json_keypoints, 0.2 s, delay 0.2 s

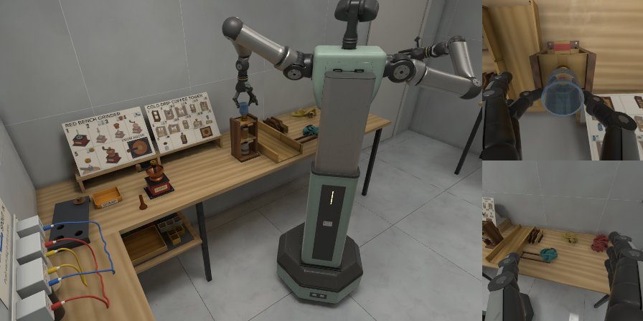R 521 -341 568, 51 79 -34, 85 -52 6, 126, tips 0 -75 145, 23 74 147, 0 74 147, -23 74 147. L 231 532 353, 2 0 -100, -62 79 -1, 52, tips 0 36 145, 23 -79 145, 0 -34 147, -23 -81 144. Base. Camera -1433 187 997, 83 19 -52, 20 -98 -3
{"right": {"points": [460.6, -436.0, 609.2, 459.3, -303.1, 563.6, 583.7, -379.2, 572.2], "thumb": [0.0, -75.3, 145.1], "index": [23.0, 73.7, 146.7], "middle": [0.0, 73.7, 146.7], "ring": [-23.0, 73.7, 146.7]}, "left": {"points": [229.4, 531.7, 472.8, 209.2, 559.7, 352.4, 253.4, 503.3, 353.2], "thumb": [0.0, 35.8, 144.6], "index": [23.0, -78.7, 144.8], "middle": [0.0, -33.5, 146.5], "ring": [-23.0, -81.2, 144.2]}, "base": [0.0, 0.0, 0.000]}

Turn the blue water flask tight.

{"right": {"points": [460.7, -435.6, 609.2, 459.4, -302.8, 563.6, 583.8, -378.8, 572.3], "index": [23.0, 73.6, 146.8], "ring": [-23.0, 73.6, 146.8]}, "left": {"points": [228.4, 532.2, 471.5, 233.1, 560.2, 351.4, 228.6, 503.4, 351.5], "thumb": [0.0, 26.1, 142.9], "index": [23.0, -79.0, 144.8], "middle": [0.0, -16.9, 143.5], "ring": [-23.0, -81.1, 144.3]}, "base": [0.0, -0.1, 0.000]}
